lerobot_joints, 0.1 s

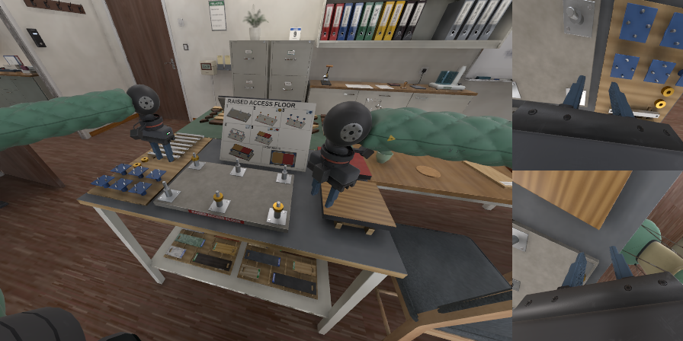R joints 97 44 -85 135 -79 93 -39, 511 -87 113, 0 0 -100, -76 -65 0, 42. L joints 118 79 -111 119 98 -93 33, 614 478 103, 0 0 -100, 11 99 0, 43. Torso joints 520. Base. Camera 145 21 454, 78 17 -60, 21 -98 0
{"right_j1.pos": 97.4, "right_j2.pos": 43.6, "right_j3.pos": -84.5, "right_j4.pos": 135.1, "right_j5.pos": -79.3, "right_j6.pos": 93.4, "right_j7.pos": -38.5, "right_grip.pos": 38, "left_j1.pos": 117.8, "left_j2.pos": 78.7, "left_j3.pos": -110.6, "left_j4.pos": 119.1, "left_j5.pos": 97.7, "left_j6.pos": -93.2, "left_j7.pos": 33.3, "left_grip.pos": 39, "t1.pos": 519.8, "forward.pos": 0.0, "left.pos": 0.0, "turn_left.pos": 0.0}

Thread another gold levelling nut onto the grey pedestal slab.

{"right_j1.pos": 96.5, "right_j2.pos": 41.2, "right_j3.pos": -84.0, "right_j4.pos": 134.3, "right_j5.pos": -79.8, "right_j6.pos": 93.7, "right_j7.pos": -46.6, "right_grip.pos": 38, "left_j1.pos": 116.7, "left_j2.pos": 80.8, "left_j3.pos": -109.6, "left_j4.pos": 114.5, "left_j5.pos": 96.4, "left_j6.pos": -94.4, "left_j7.pos": 33.4, "left_grip.pos": 39, "t1.pos": 519.8, "forward.pos": 0.0, "left.pos": 0.0, "turn_left.pos": 0.0}
